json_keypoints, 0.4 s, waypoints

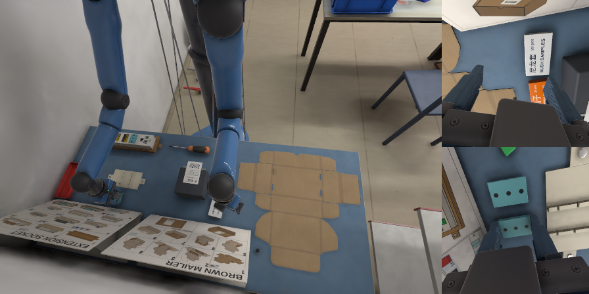R 585 -94 18, 0 0 -100, -93 -36 0, 45. L 388 360 107, 0 0 -100, 0 -100 0, 94. Base. Camera 504 496 921, -34 -30 -89, -50 86 -10
{"right": {"points": [584.6, -93.7, 138.5, 615.0, -82.2, 18.5, 554.3, -105.5, 18.5]}, "left": {"points": [387.8, 359.7, 226.8, 387.7, 302.7, 106.8, 387.8, 416.7, 106.8]}, "base": [0.0, 0.0, 0.000]}

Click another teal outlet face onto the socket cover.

{"right": {"points": [563.2, -105.9, 178.5, 589.2, -96.2, 58.5, 537.7, -115.9, 58.4]}, "left": {"points": [387.6, 359.7, 226.9, 387.6, 302.7, 106.9, 387.6, 416.7, 106.9]}}
